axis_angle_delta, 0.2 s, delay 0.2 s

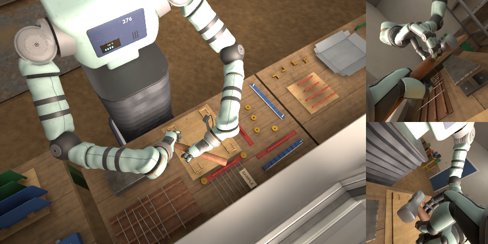R 432 -3 171, 4 25 -97, -63 76 17, 24, tips 13 19 104, 17 56 106, 3 57 105. L 492 15 118, 1 -44 -90, -16 89 -44, 0, tips 29 -55 86, 17 -36 54, 5 -34 54. Base. Camera 708 -135 1001, -37 22 -90, 52 85 0

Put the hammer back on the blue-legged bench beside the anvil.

right position: 0.0 0.0 0.0; gripper: 0.2; thumb: 0.0 1.4 -0.3; index: 0.0 -1.2 -0.2; middle: 0.0 -0.7 -0.2
left position: -0.1 0.1 0.1; rotation: -0.20 0.97 0.10 0.6; thumb: -0.1 -0.3 -0.2; index: 0.2 -0.5 -0.7; middle: 0.0 0.0 -0.1
base: 0.0 0.0 0.0
